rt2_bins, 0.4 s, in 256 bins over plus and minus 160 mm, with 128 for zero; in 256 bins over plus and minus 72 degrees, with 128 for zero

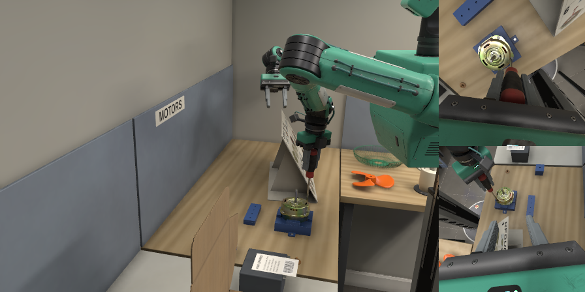R 434 -315 1213, 0 67 -74, 100 0 0, 50. L 343 -101 1054, 4 -5 -100, -87 -49 -1, 29. Base. Camera 660 1187 1563, -1 -95 -32, -100 1 0

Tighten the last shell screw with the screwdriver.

0 128 128 128 128 128 128 139 128 128 134 128 128 152 254 128 128 128
